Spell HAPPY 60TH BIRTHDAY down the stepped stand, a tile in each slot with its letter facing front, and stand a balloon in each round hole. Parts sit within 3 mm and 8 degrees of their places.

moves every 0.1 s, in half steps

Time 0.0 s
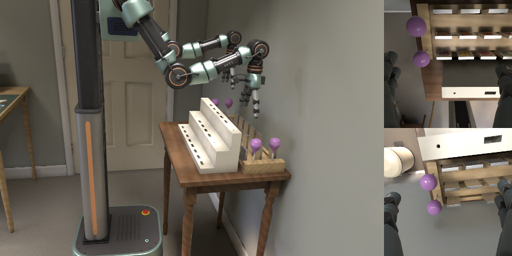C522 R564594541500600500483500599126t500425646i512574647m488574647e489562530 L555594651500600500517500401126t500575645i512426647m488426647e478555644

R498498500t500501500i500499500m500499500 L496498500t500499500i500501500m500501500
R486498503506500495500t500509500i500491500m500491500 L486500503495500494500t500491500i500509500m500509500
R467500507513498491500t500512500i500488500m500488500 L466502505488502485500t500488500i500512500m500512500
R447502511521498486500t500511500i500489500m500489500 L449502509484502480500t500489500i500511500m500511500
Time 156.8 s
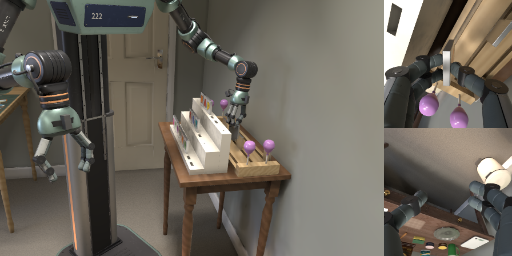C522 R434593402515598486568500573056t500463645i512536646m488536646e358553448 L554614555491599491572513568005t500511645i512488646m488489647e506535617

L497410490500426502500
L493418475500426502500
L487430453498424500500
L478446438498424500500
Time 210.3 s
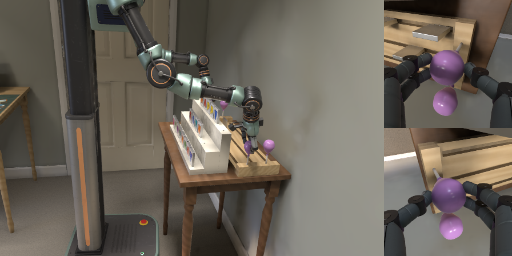C522 R565626522516591538479465591036t500473645i512526646m488526646e477555500 L533626661525593471479534592040t500529646i512472647m488472647e442558660

R498458498t500520493i500485496m500485496 Lt500500499i500501500m500505500
R498448498t500519494 Lt500496499i500504499m500503499
R494442497 Lt500488497i500509497m500507498
R481434494 Lt500480494i500515496m500512496
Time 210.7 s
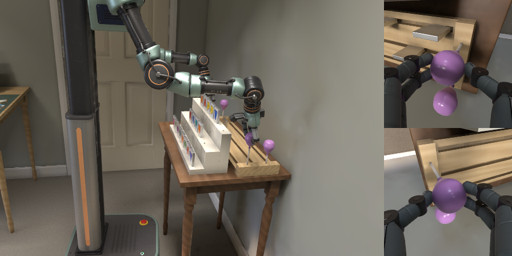C522 R564615522516591538479465592036t500473645i512526646m488526646e475556498 L533626661524593471479534592037t500528646i512473647m488474647e442558660

R463428488 L498494500t500479493i500516495m500514496
R438434482 L498478500t500479493i500517495m500515496
R418442480 L498458498
R407456479 L496448498
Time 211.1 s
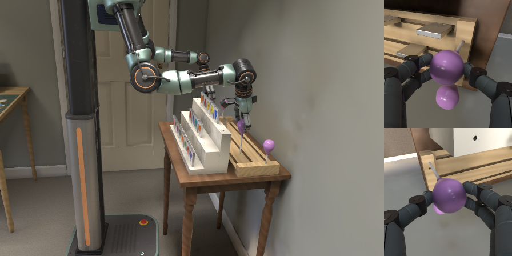C522 R553602518517591538479466592036t500473645i512526646m488526646e464558489 L533622661525593471479534592036t500527645i512473647m488474646e441558662

R405464479 L494442499
R410474489 L481434496
R416484505 L463428492
R431492533 L438436486
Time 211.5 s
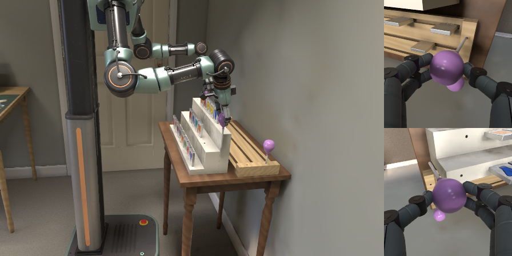C522 R536596516517591538479466592036t500473645i512526646m488526646e447557476 L530610661525593472479534592036t500527645i512473647m488474646e435557667

R442496562 L420444482
R454498583 L411456477
R465502588 L410464469
R475510573 L415474456
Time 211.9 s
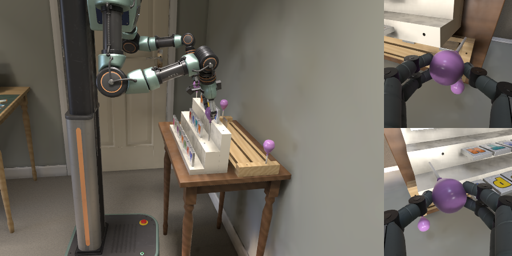C522 R524596530517591538479465591036t500473645i512526646m488526646e438564494 L513599656525593472479533592035t500527645i512473647m488474646e417550678

R483516550 L428482443
R492520525 L454490424
R497520506500498500500 L479494412
R498514496 L494498406
